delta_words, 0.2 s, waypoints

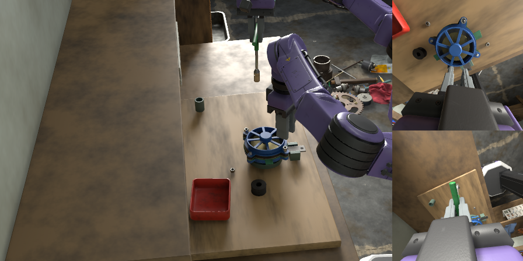R 106 767 1364, 0 100 0, 98 0 -18, 11. L 152 863 1076, 0 100 -1, 59 0 81, 21. Base. Camera 982, -5 62 78, 100 7 0

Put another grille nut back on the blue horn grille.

R up 1 close 11 L left 1 up 2 away 18 ccw 12 B500500500
